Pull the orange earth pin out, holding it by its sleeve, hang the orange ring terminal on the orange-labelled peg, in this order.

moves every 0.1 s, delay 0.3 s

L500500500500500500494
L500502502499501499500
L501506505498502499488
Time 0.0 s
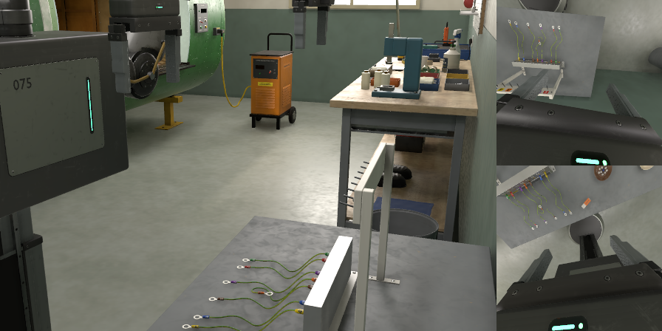C516 R461531466500600500453500412110e415452416 L533524565500600500548500588110e471457586

L502514511496505497500
L503524517494508495493
L504533519492510493500
L504540517490512492494
L504546509489514491500
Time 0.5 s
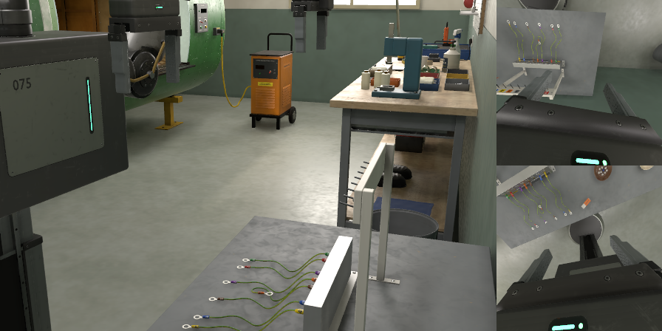C516 R461531466500600500453500412110e415452416 L533528568503600496552502586092e471459591

L503548500488515490494
L504549491488514490500
L504548484488514490493
L505547479488514490500
L506546475488514490495e508557521
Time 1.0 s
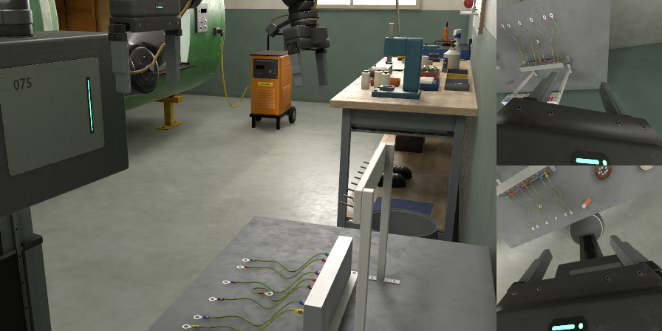C516 R461531466500600500453500412110e415452416 L535549573514596476570507571079e469480617

L506544470489514491500e509546513
L505541466490514491494
L503538462490514491500
L502534461491513492494
L499531459492514492500
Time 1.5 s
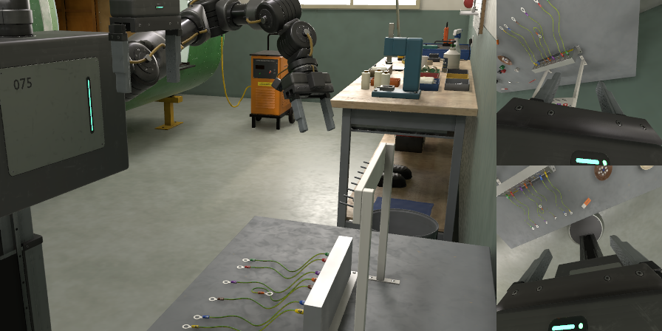C516 R461531466500600500453500412110e415452416 L538575559521585451588506548061e474513631

L495528456493514493497
L492525457497514492500
L490522460502514490497
L488519466506515489500
L487517470507515489497
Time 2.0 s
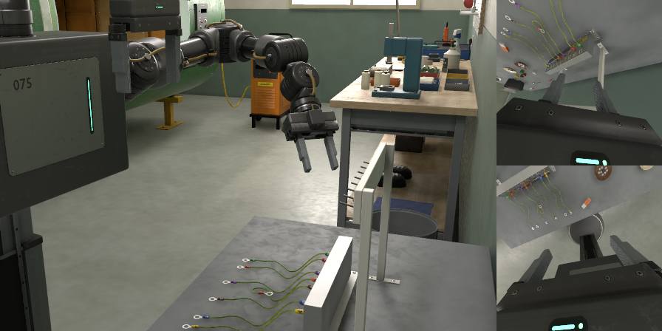C516 R461531466500600500453500412110e415452416 L538589540518575437596499527052e482526630

L487515475507515489500
L488514477507515489497
L489513480507515489500
L489512482507515489496
L491510484507515490500
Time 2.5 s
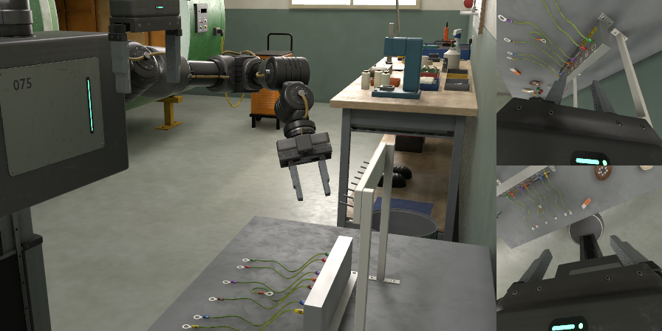C516 R461531466500600500453500412110e415452416 L531598523517579440597478498043e495549620

L491510485507515490497
L492509486507515489500e515510480
L493508488507515489497e514504482
L494507488507515489500e514501483
L495507489507515490497e514498483
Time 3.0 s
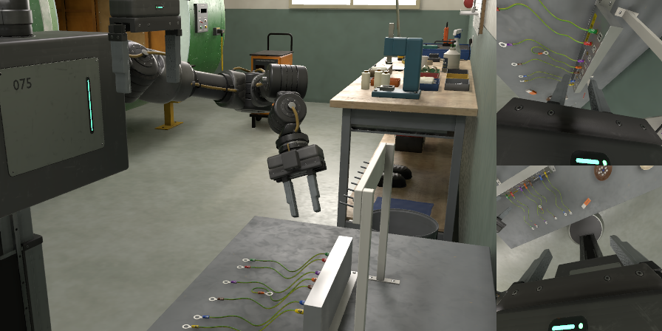C516 R461531466500600500453500412110e415452416 L527604515516582446588462470036e503558610

L495507490508515490500e515497482
L496507491508515489497e514496482
L496507491508515489500e514496482
L496506491508515490497e514494482
L496506492508515489500e513495481
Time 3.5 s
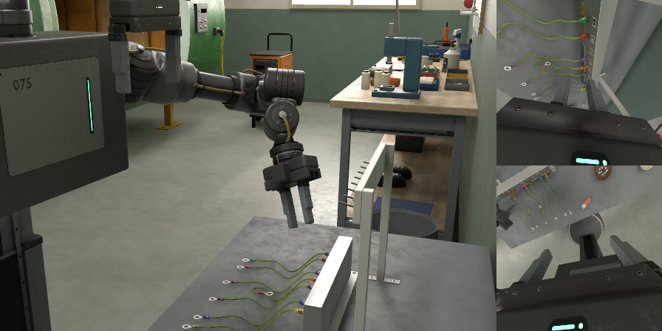C516 R461531466500600500453500412110e415452416 L525608510519586452568454443027e510557602

L497505492508514489497e513494480
L498506492508514489500e513493480
L498506492509514489500e514493476
L498506493509514490500e513491476
L498505493509514490500e513489476
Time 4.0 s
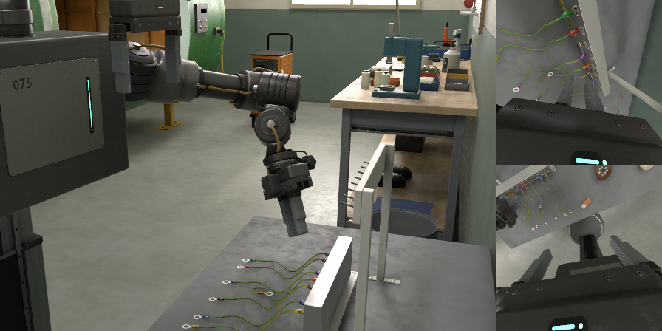C516 R461531466500600500453500412110e415452416 L523611505524588459542453422021e517554592

L499505493510514490500e513490472
L500505493510514489500e513489471
L501505493510513489500e513487471
L500506494510513490500e511484469
L501505494511513490500e512481467
